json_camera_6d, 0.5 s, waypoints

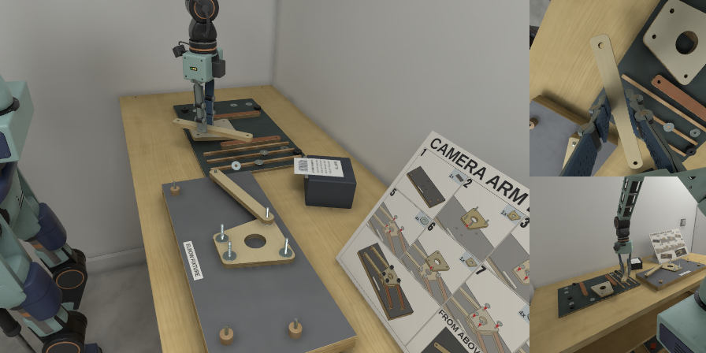R -154 -141 996, -5 84 53, 35 -49 80, 24. Base. Camera 541, 5 -84 -53
{"arm": {"position": [-0.154, -0.141, 0.996], "rotation": [-0.936, -0.230, 0.268, 0.349, -0.486, 0.801], "gripper": 0.024}, "base": [0.000, 0.000, 0.000]}

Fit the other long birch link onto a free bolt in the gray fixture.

{"arm": {"position": [-0.138, -0.039, 0.838], "rotation": [-0.695, -0.416, 0.587, 0.717, -0.340, 0.608], "gripper": 0.015}, "base": [0.000, 0.000, 0.000]}
